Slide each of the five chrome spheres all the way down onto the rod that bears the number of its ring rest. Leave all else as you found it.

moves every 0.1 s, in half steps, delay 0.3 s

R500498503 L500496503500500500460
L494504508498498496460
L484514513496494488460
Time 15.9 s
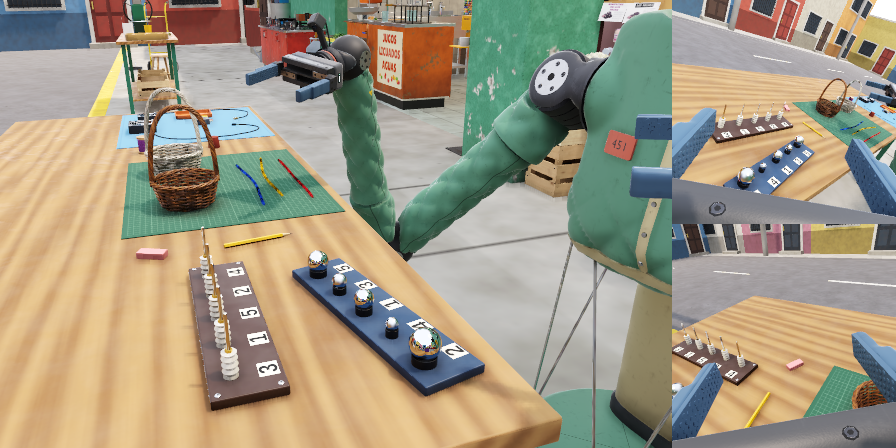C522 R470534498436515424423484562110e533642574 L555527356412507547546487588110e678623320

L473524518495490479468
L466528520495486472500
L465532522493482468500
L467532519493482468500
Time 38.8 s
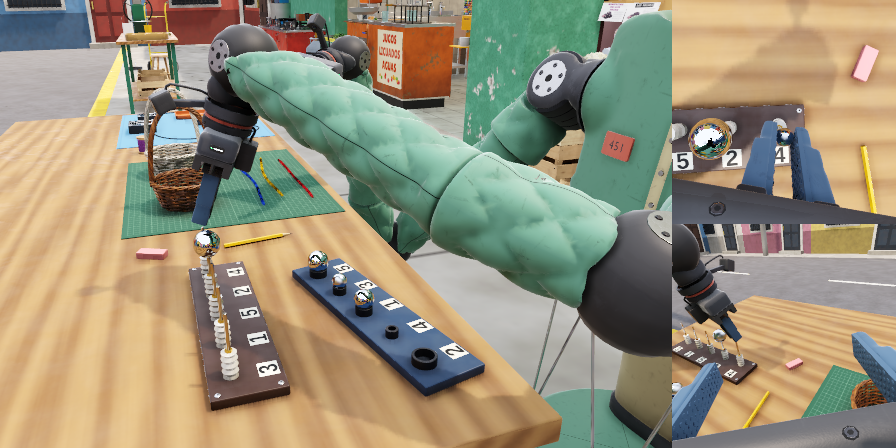C522 R470534498436515424423484562110e533642575 L450567427466594499497500600014e560551348

hold
hold
L503498500
L503502500
L501504498
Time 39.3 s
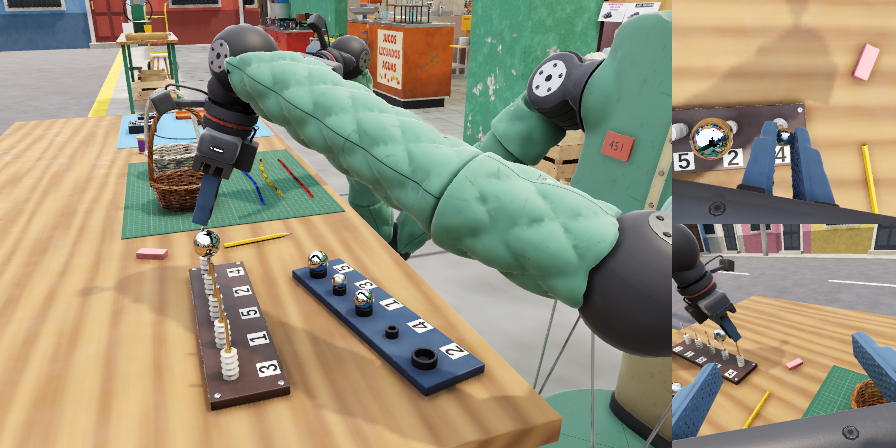C522 R470534498436515424423484562110e533642575 L450567427466594499497500600014e561551348

L501504498
L503502500
L503500500
L503500500
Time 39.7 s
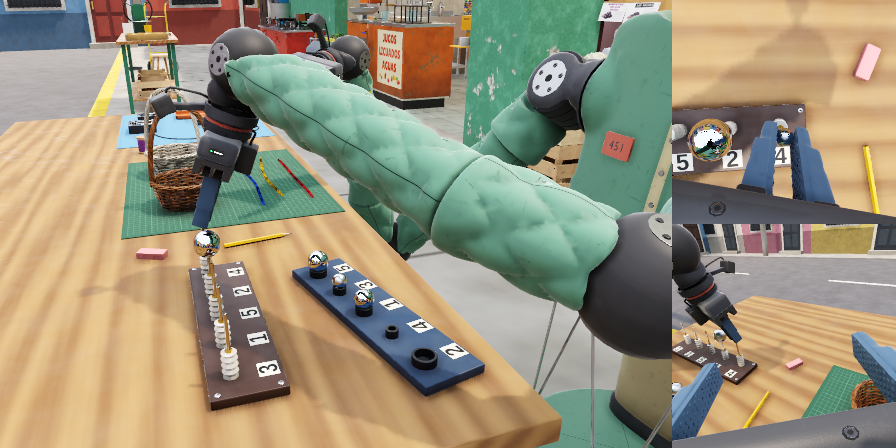C522 R470534498436515424423484562110e533642575 L450568427466594499498500600014e561551348

L503502500
L503504500
L503502500
hold
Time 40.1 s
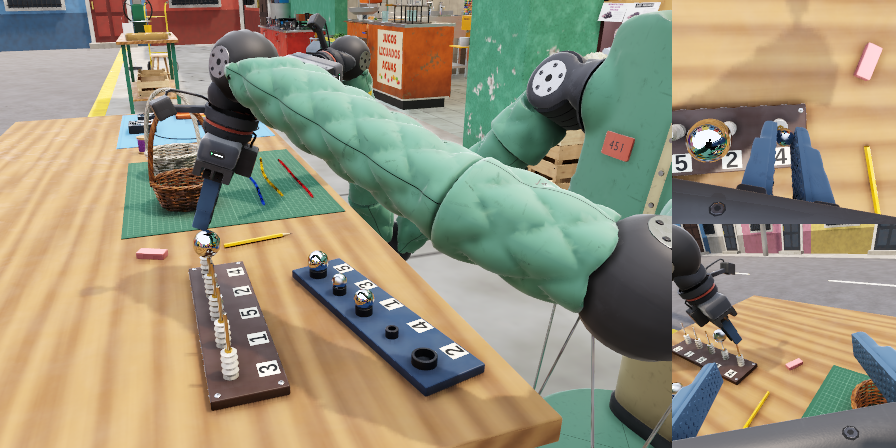C522 R470534498436515424423484562110e533642575 L450569427466594499497500600014e561552348

L503498500
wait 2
L503500500
L503504500
L503504500
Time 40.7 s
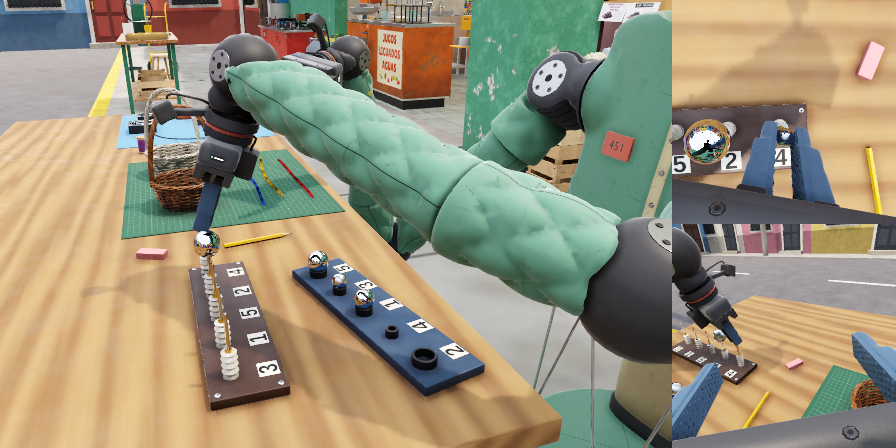C522 R470534498436515424423484562110e533642575 L450570427466594499497500600014e561552348

L503502500
hold
hold
L503502500500500500527
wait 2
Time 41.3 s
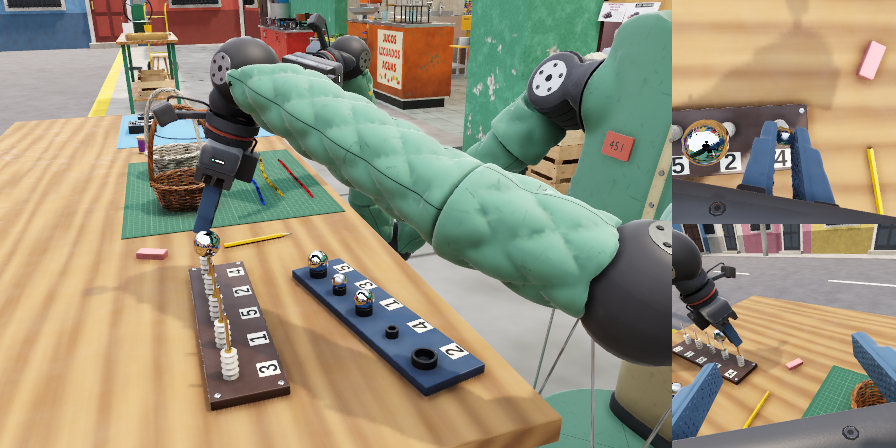C522 R470534498436515424423484562110e533642575 L450571427466594499497500600014e561553347

hold
hold
hold
hold
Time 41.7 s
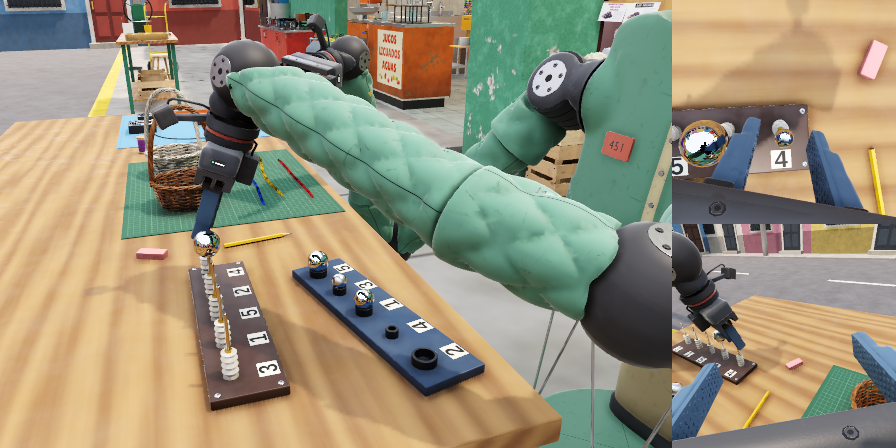C522 R469534498436515424423484562110e533642575 L450572427466594499497500600041e561553347

hold
L508482496
L520466489
L548458477500498500500
L575462462500496500500
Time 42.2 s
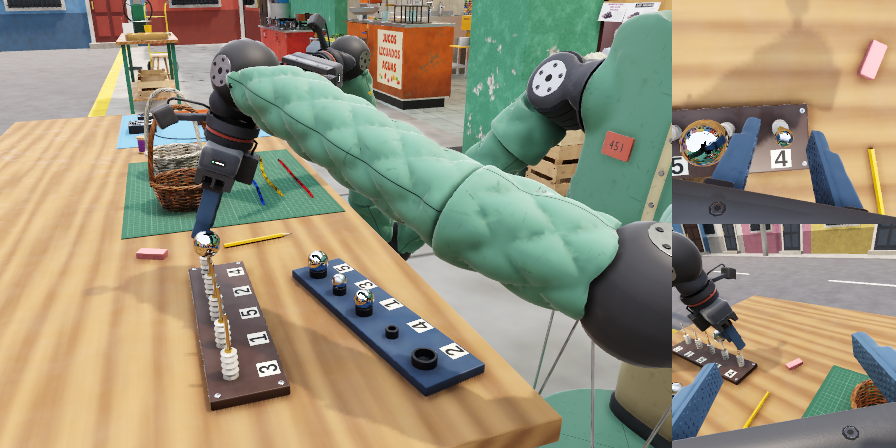C522 R469534498436515424423484562110e533642575 L451571426466594499497500600041e561552347

L594476454501492498500
L599488450501488498500
L598500451501486498500
L602506449500486500500
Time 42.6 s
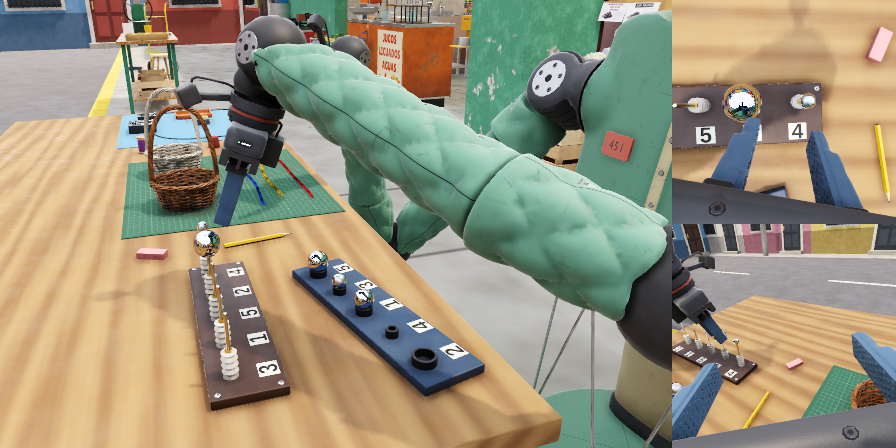C522 R470534498436515424423484562110e533642575 L464564420466594498494500600041e569550337

L604514449500486500500
L603520450500486497500
L595526455500488497500
L588530459501492498500
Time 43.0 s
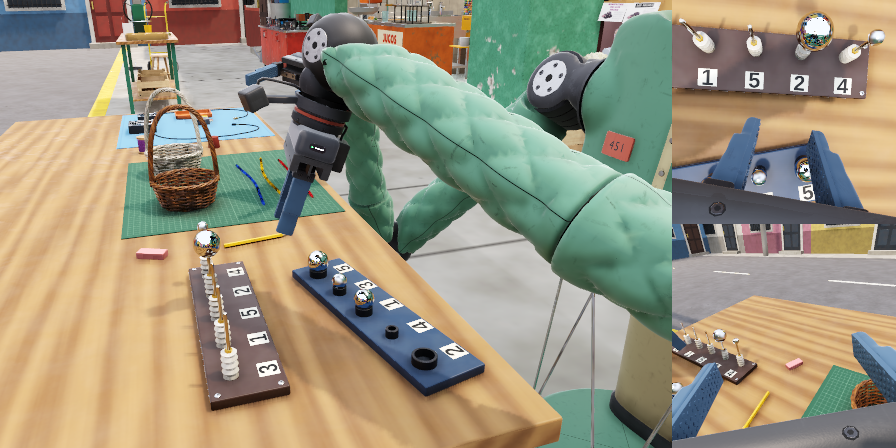C522 R470534498436515424423484562110e533642575 L485565410465594495485500599041e583553324

L571534465
L553534474
L533530484
L517520493
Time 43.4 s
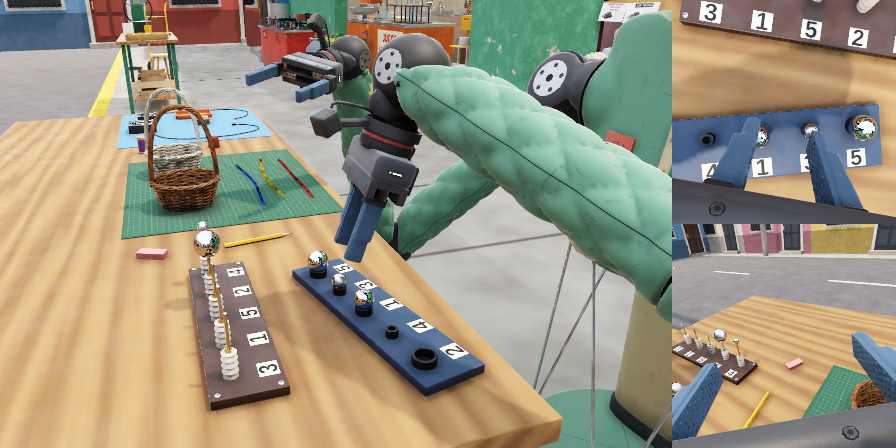C522 R470534498436515424423484562110e533642575 L501570403466594493479500598041e595557316

L507512497
hold
hold
L503496500
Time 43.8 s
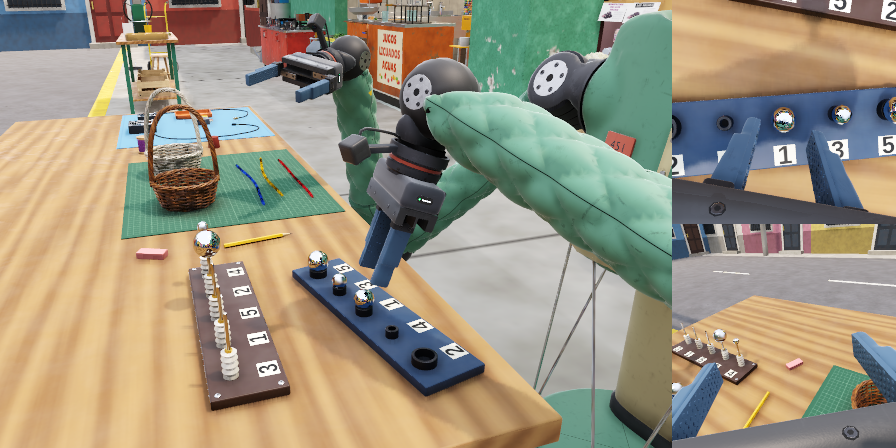C522 R470534498436515424423484562110e533642575 L507576400467594493479500598041e602560312

hold
hold
hold
L502496501
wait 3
L497514498
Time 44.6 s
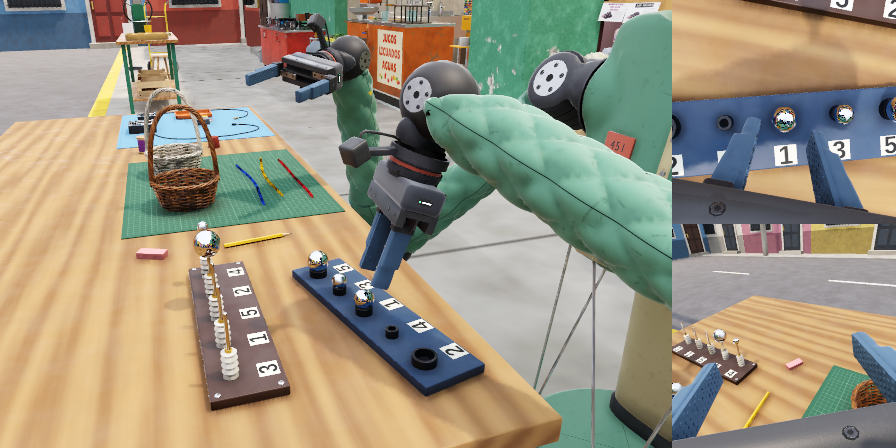C522 R470534498436515424423484562110e533642575 L507577400467594493479500598041e603561312

L491530496
L488538496
L488538496
L491532499
